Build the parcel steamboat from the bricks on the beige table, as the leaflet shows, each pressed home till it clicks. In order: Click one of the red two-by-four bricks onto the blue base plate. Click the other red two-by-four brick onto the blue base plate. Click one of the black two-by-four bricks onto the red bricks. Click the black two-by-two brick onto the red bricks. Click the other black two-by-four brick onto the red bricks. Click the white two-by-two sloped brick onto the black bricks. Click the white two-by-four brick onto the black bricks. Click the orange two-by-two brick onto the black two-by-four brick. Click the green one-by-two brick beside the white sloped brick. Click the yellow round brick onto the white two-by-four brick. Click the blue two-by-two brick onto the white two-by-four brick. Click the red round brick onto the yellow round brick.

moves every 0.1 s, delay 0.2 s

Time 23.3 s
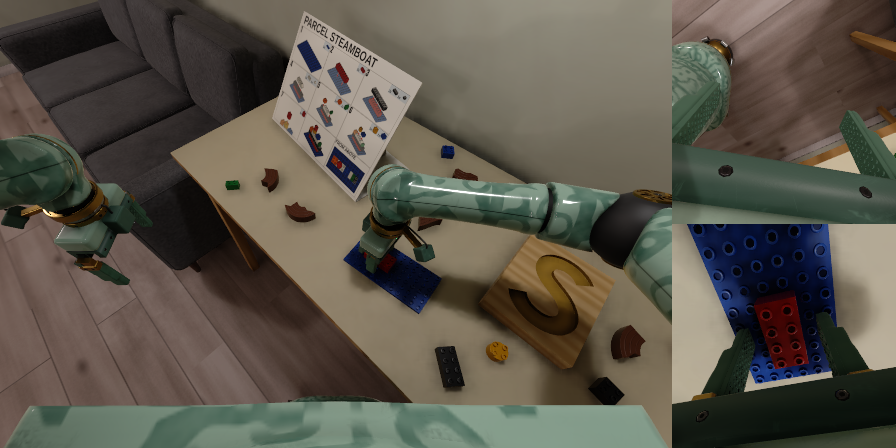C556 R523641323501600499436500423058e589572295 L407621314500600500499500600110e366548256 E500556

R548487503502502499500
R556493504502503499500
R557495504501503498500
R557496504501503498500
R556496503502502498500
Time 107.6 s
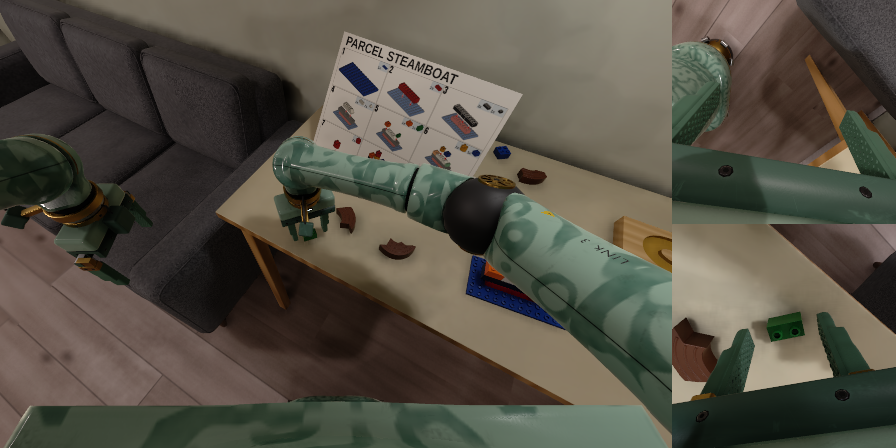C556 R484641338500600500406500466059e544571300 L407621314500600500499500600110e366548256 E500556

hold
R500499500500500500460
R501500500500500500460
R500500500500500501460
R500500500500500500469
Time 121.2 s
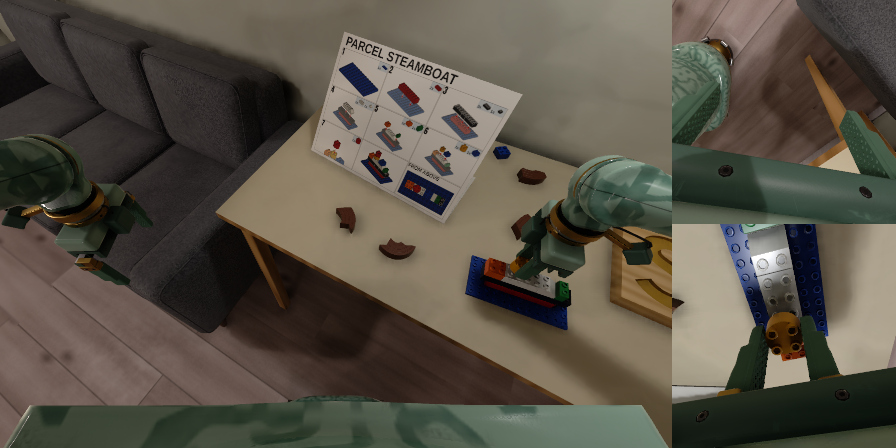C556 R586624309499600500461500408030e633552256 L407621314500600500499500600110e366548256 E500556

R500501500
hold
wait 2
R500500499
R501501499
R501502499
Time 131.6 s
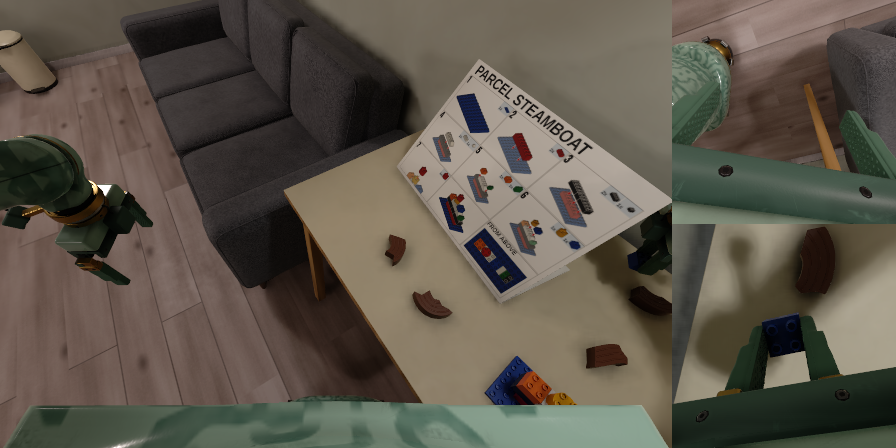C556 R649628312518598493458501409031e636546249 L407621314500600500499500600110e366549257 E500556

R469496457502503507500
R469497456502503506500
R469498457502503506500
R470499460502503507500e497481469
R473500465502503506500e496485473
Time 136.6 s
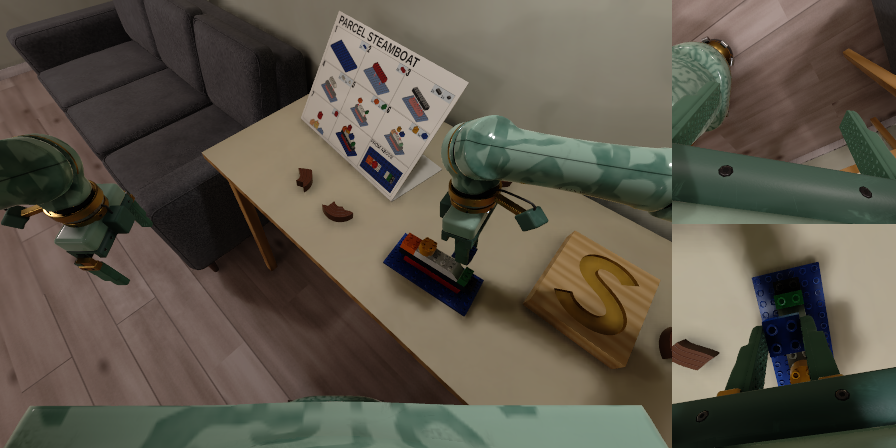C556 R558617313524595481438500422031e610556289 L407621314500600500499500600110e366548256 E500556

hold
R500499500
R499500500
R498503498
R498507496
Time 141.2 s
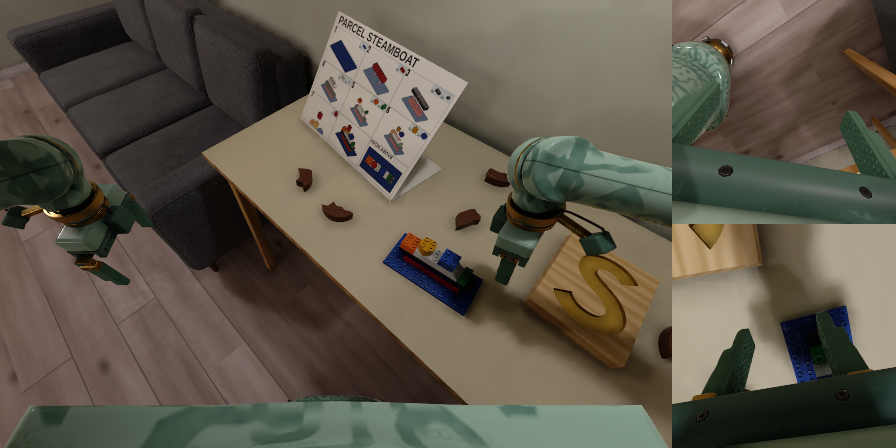C556 R580619306518597484433500426058e625555272 L407621314500600500499500600110e366548256 E500556

R552504484502503502500
R552504484502503502500
R552504483502503502500
R553505483502503502500
R552506483502503503500
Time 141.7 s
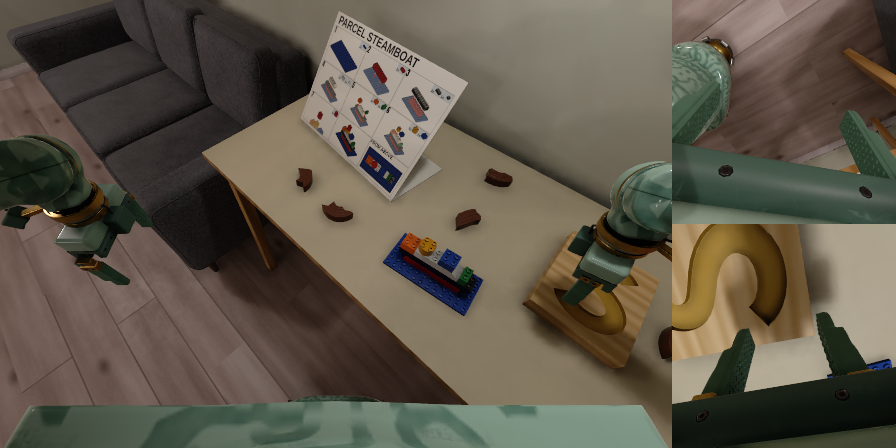C556 R608622298513598487429500430058e636546248 L407621314500600500499500600110e366548256 E500556

R552506484503502502500
R552506484503502502500
R552507484502503502500
R551507484502503502500
R552508483503503502500
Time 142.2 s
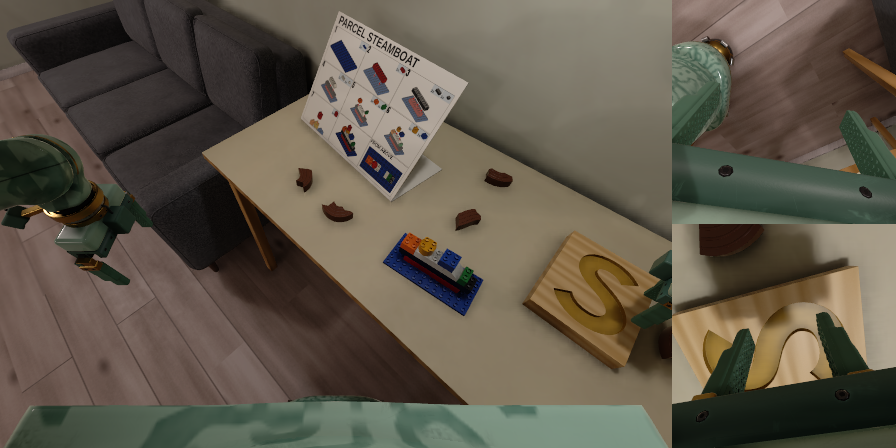C556 R636625289508599491426500433058e639536232 L407621314500600500499500600110e366548256 E500556

R552508483503503502500
R551508484503503502500
R551509484503503502500
R550509485503503501500
R547509485502502501500
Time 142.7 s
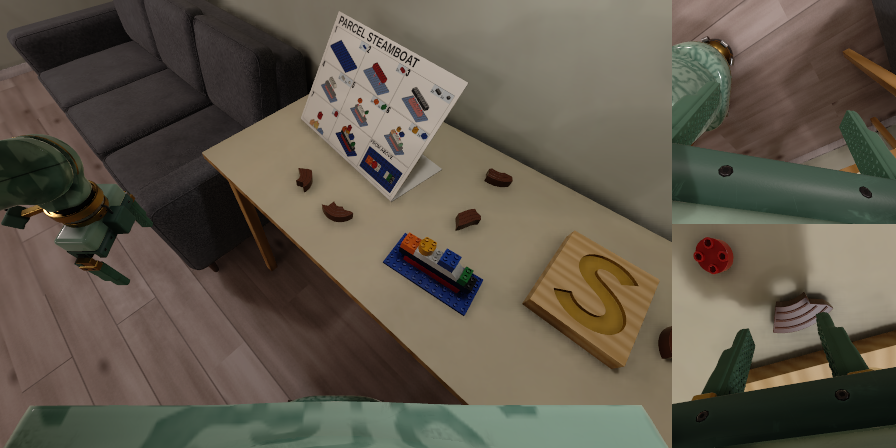C556 R663630281503600496422499438058e638533228 L407621314500600500499500600110e366548256 E500556

R537510488502502501500
R526511493502501501500
R513508497502500501500
hold
hold
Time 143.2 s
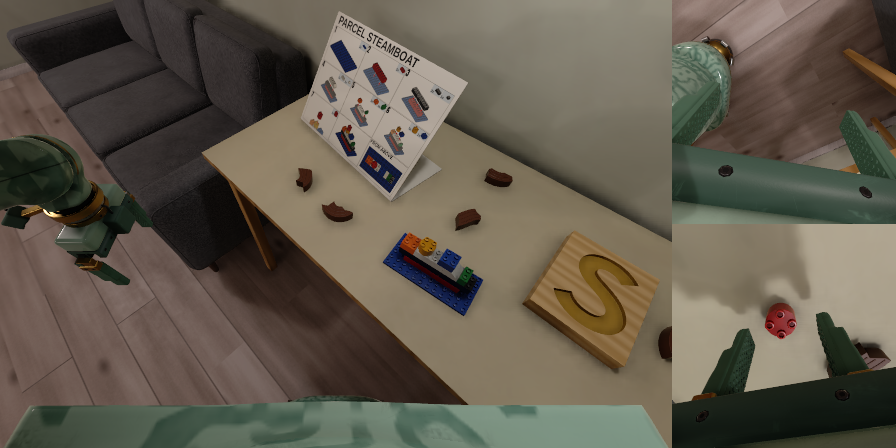C556 R683635275500600500420500440058e638539234 L407621314500600500499500600110e366548256 E500556

hold
hold
hold
R500500500500496500500
R499501501500490500500
R499502501500486500500
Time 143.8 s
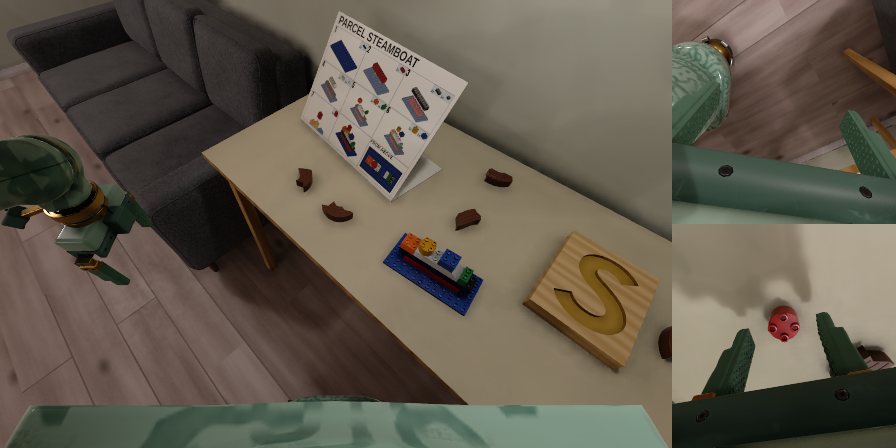C556 R684635275500600500420500440058e638540235 L407621314500600500499500600110e366548256 E500556

R500503502500484500500
R500503502500483500500
R500502502500482500500
R500502502500482500500
R499503502500482501500
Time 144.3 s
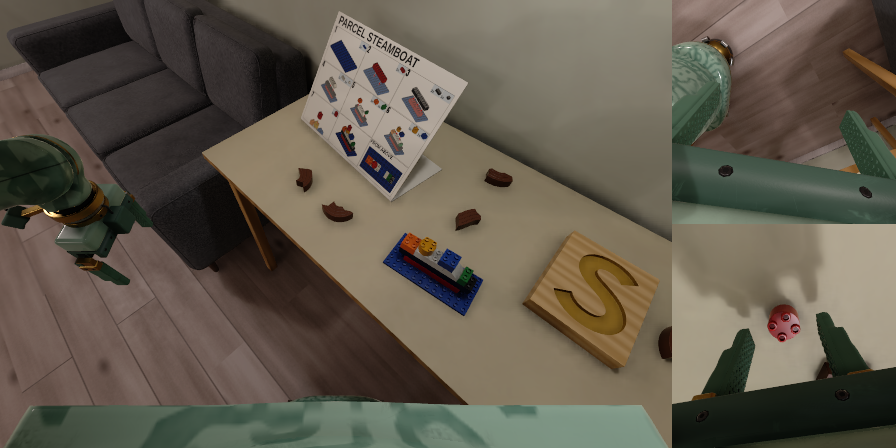C556 R683637276500600500437500422058e638541236 L407621314500600500499500600110e366548256 E500556

R499504502500483501500
R500506501500485500500
R500512500500490500500
R500516500
R500512500500499499500
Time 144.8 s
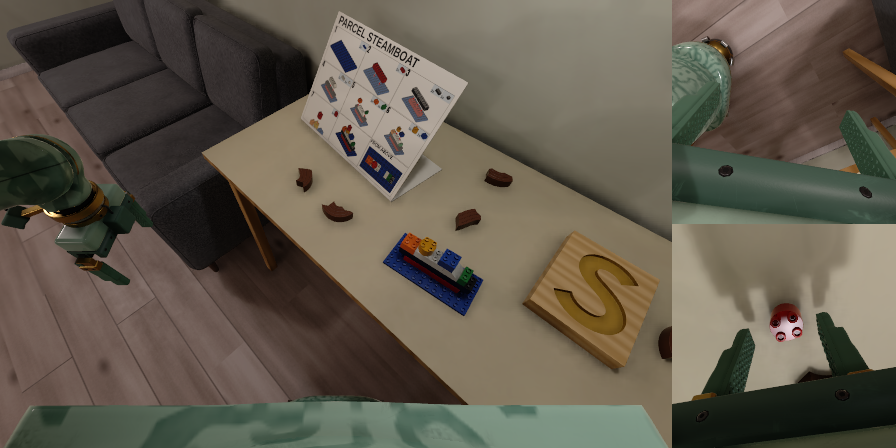C556 R683639277500600500465500406058e638543237 L407621314500600500499500600110e366548256 E500556

hold
R500500500500500500500
R500499500500500500460
R500499500500500500460
R500499500500500500460
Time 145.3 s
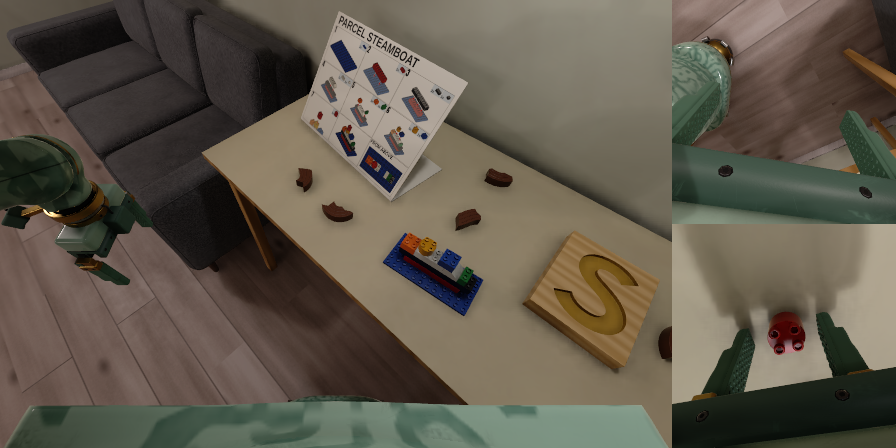C556 R683644277500600500468500405058e638546240 L407621314500600500499500600110e366548257 E500556

R500500500500500500469
R500500500
hold
hold
R498484500
R493470502
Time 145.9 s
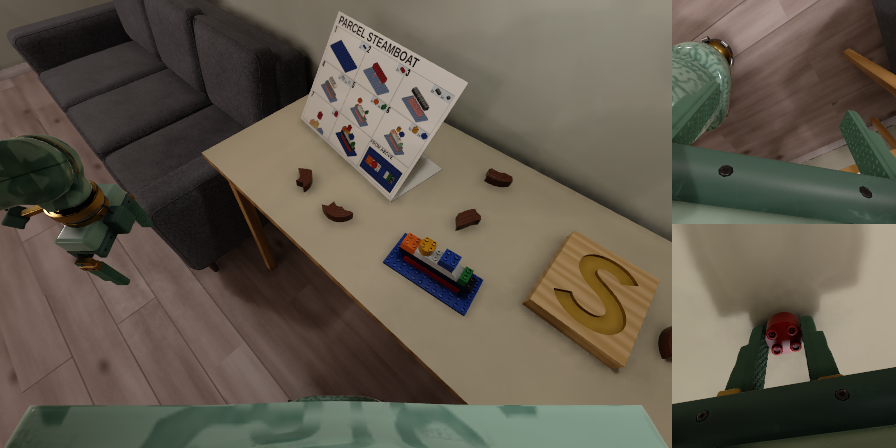C556 R683644277500600500468500405030e638546240 L407621314500600500499500600110e366548256 E500556

R478468506500502500500
R461476512500503501500e502479478
R452483516500504501500e500485481
R449488518500504501500e499490486
R448490517500504501500
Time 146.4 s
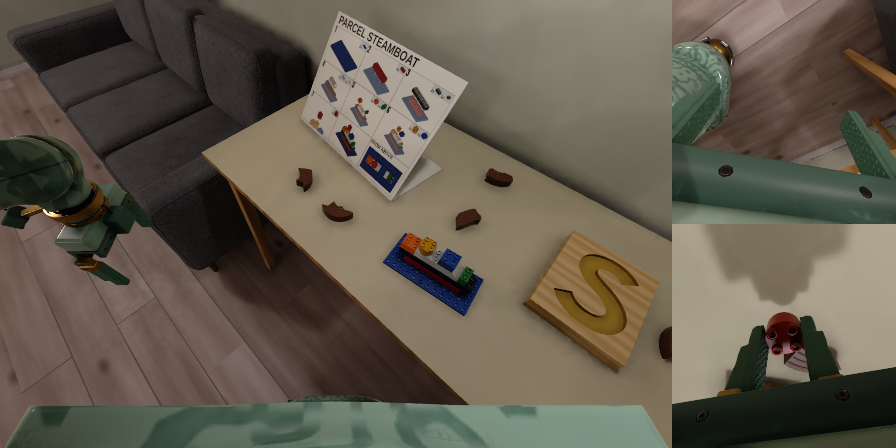C556 R672631281501600500466500406030e639536231 L407621314500600500499500600110e366548256 E500556

R447491517500504501500
R446492517500504501500
R447492517500504500500
R447492517500504500500
R447492517500504501500
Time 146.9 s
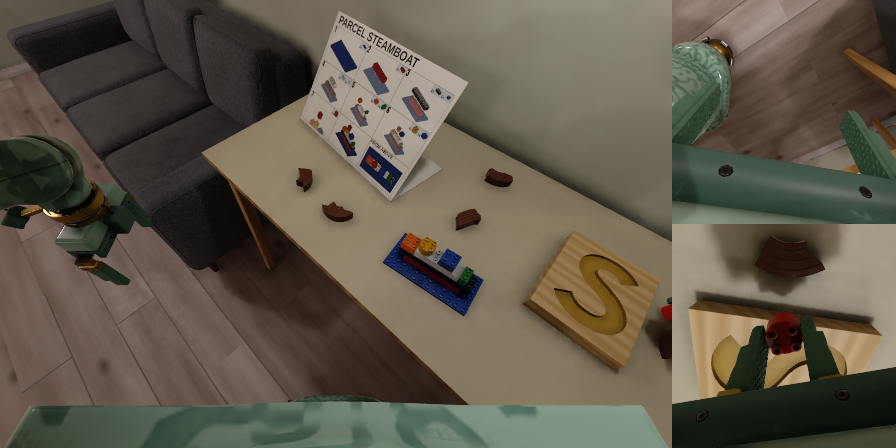C556 R645626290500600500459500409030e638533228 L407621314500600500499500600110e366548256 E500556

R448492517500504501500
R448493518500503501500
R448494518500503500500
R447494517500504500500
R448494517500504500500
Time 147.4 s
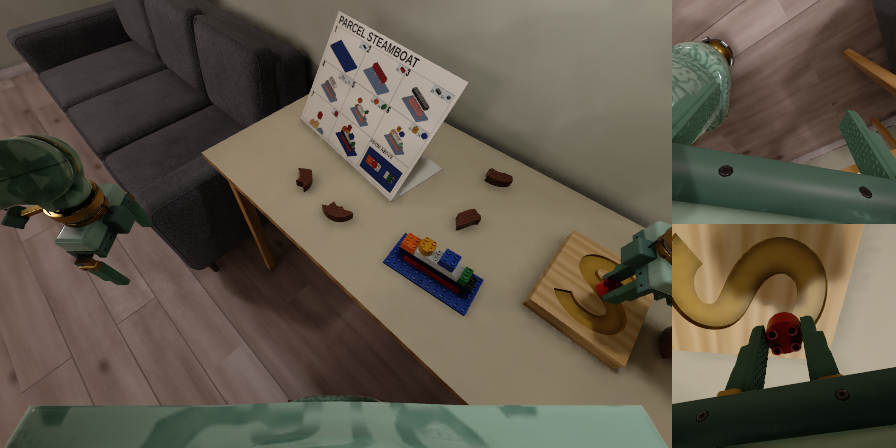C556 R614621300500600500452500412030e638539237 L407621314500600500499500600110e366548256 E500556

R448494517500504500500
R448495517500504500500e490517538
R447495517500504501500e486516541
R448495518500504501500
R448497517500504500500
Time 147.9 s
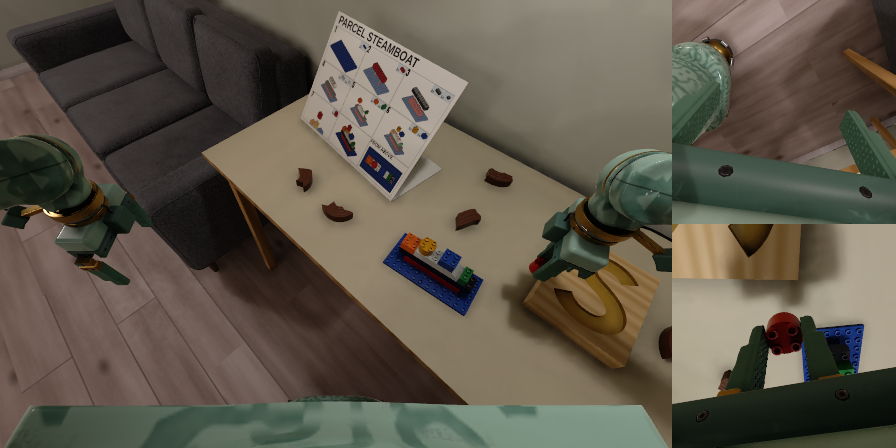C556 R589619308501600500447500415030e635548251 L407621314500600500499500600110e366548256 E500556

R448497517501504500500
R447498517501504500500
R448498517501504500500
R451499516500503501500
R461503512500502501500
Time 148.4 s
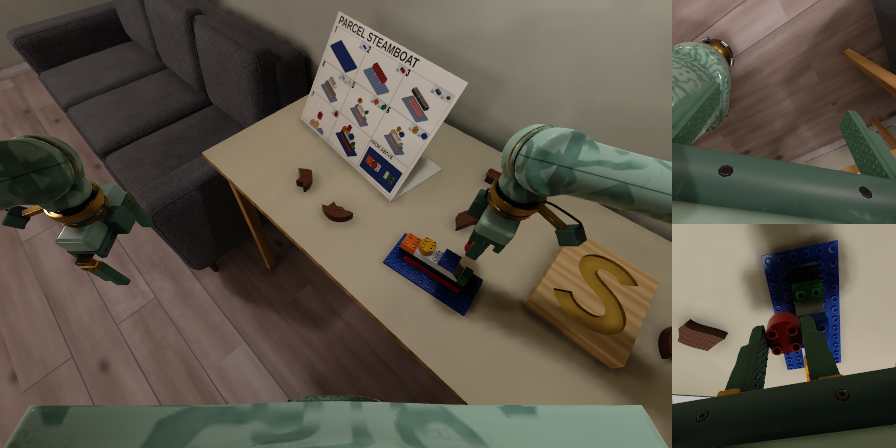C556 R561617317500600500440500420030e623556275 L407621314500600500499500600110e366549257 E500556

R473506508501502500500
R487505504
hold
R500500499500500501500
hold
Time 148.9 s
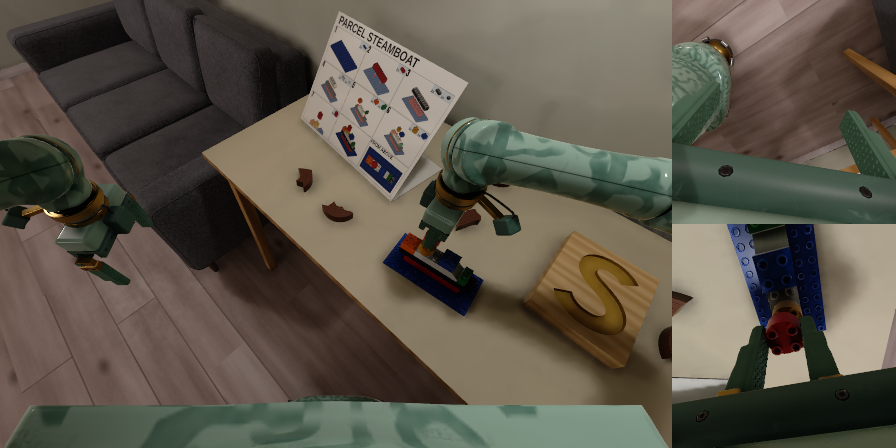C556 R546619322500600500438500422030e610560288 L407621314500600500499500600110e366548256 E500556

hold
R499501499
R498503498500501500500
R498504498
hold
R500501500
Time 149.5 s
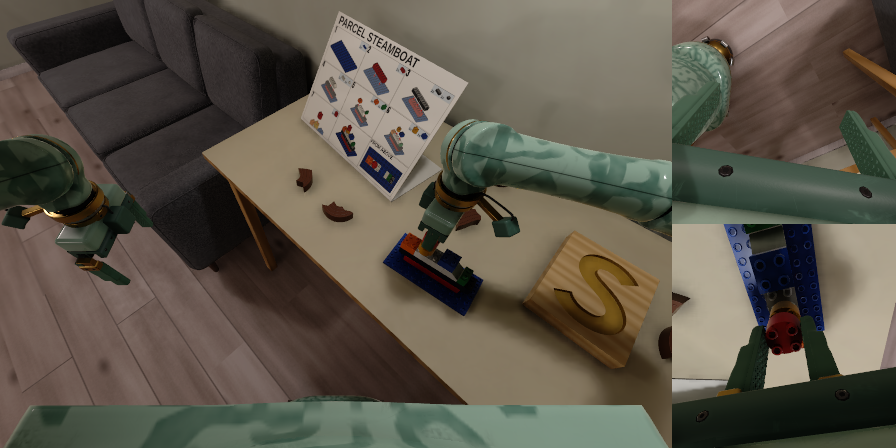C556 R545620321500600500437500422030e610560288 L407621314500600500499500600110e366549256 E500556

hold
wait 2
R501500499
R501501499
R500502499
R500503500
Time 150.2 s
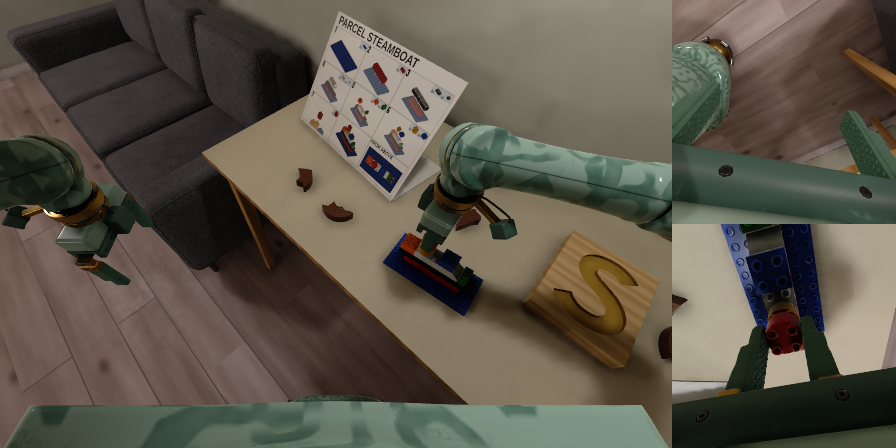C556 R545621321500600500437500422030e610561287 L407621314500600500499500600110e366548256 E500556

R500504500
R500506499
R500508499
R500509499
hold
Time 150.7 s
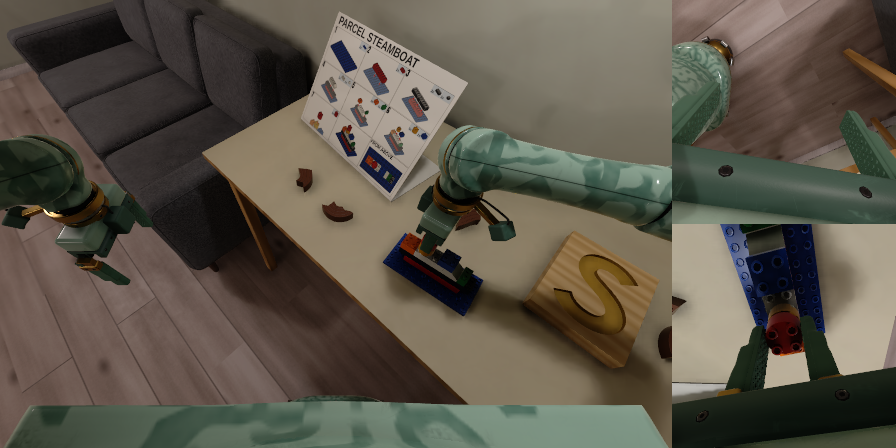C556 R545622322500600500437500422030e609562287 L407621314500600500499500600110e366549257 E500556

hold
hold
R501504499
R501501499499500500528
R500500499
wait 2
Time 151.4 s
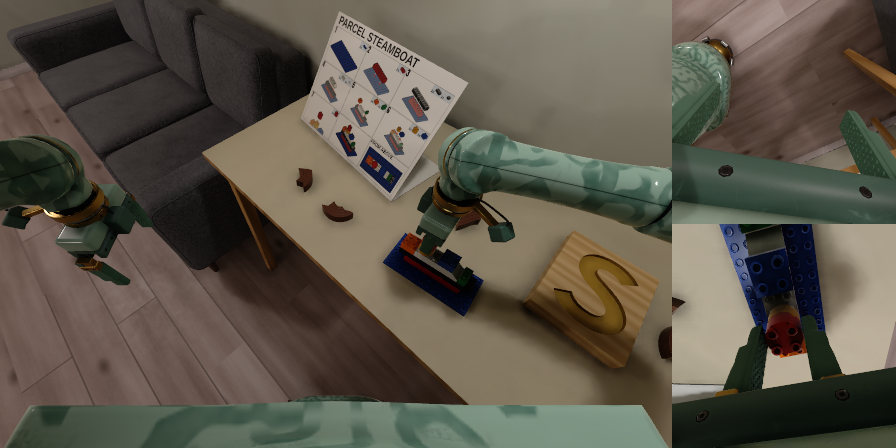C556 R545623321500600500437500422048e609562287 L407621314500600500499500600110e366549257 E500556

R500497500
R500486499
R497474496
R486471486
R475475476
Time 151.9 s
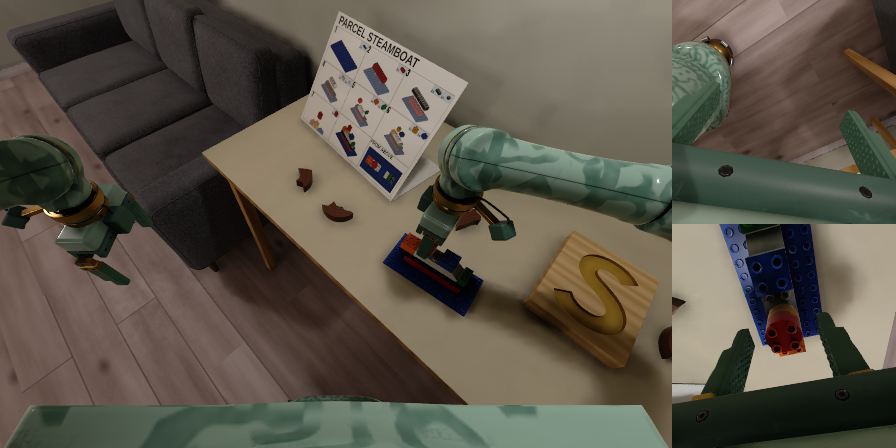C556 R545620321500600500437499422058e610561287 L407621314500600500499500600110e366548256 E500556

R468480469500500500500
R466483467
R465486466
R466488466
R470490469
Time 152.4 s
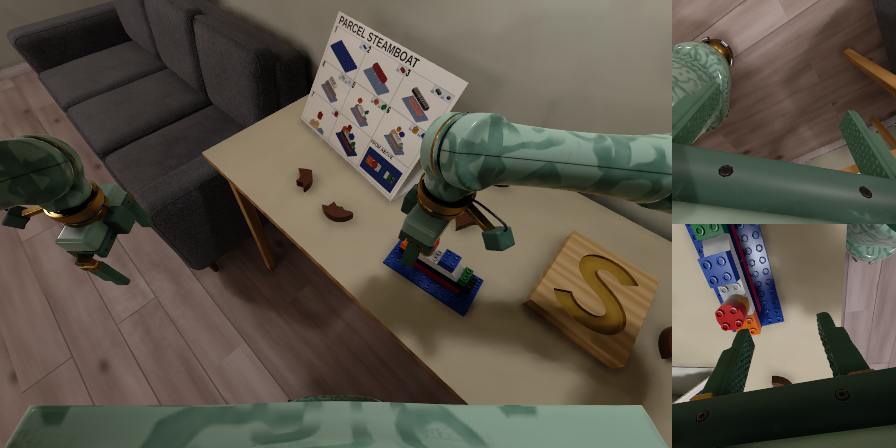C556 R533608309500600500437500422058e604553294 L407621314500600500499500600110e366548256 E500556

R475493476
R486496486
R495499494
hold
hold
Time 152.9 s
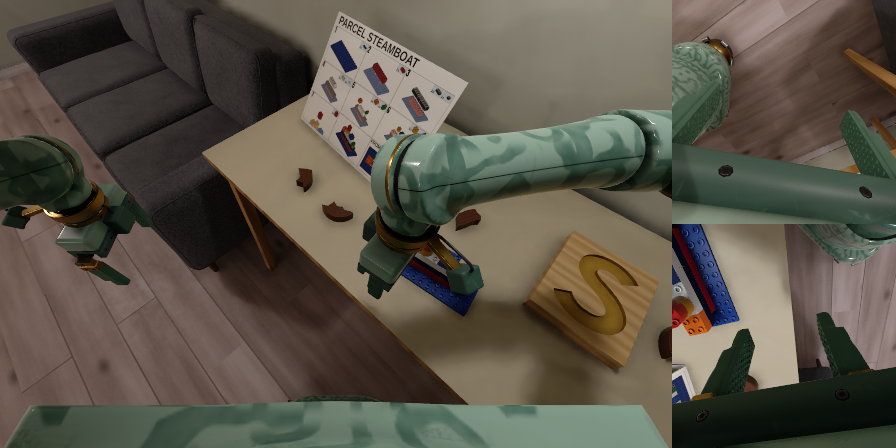C556 R519604295500600500437500422058e591549302 L407621314500600500499500600110e366549257 E500556

hold
hold
hold
hold
hold
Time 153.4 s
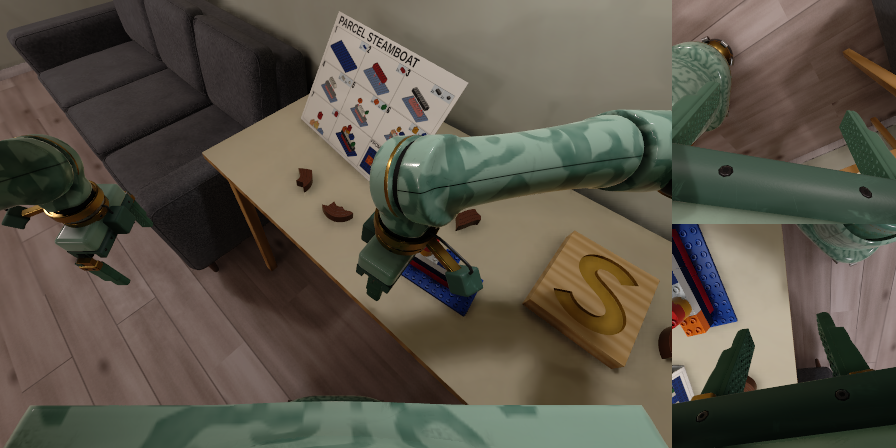C556 R519604295500600500437499422058e591549302 L407621314500600500499500600110e366548256 E500556

hold
hold
hold
hold
hold
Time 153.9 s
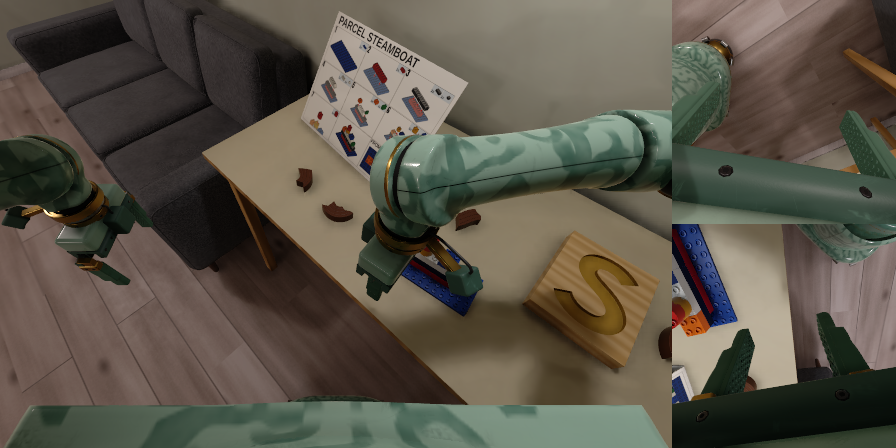C556 R519604295500600500437499422058e591549302 L407621314500600500499500600110e366548256 E500556

done
